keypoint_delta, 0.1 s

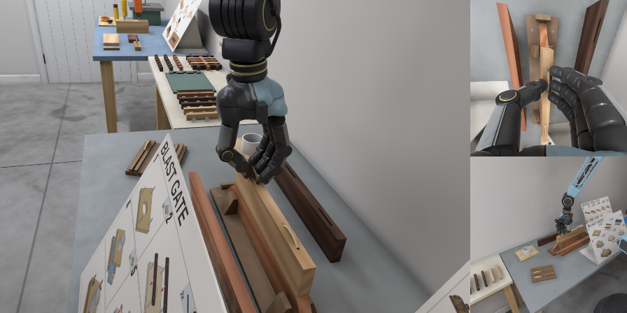R 63 351 577, 15 99 5, 94 -16 29, 1, tips 0 -14 176, 30 9 178, 0 11 178, -30 10 178. Camera 1305, 4 50 86, 100 -8 0

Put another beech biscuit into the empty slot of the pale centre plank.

R500499501496501498504500500t500499500i500501500m500501500r500501500
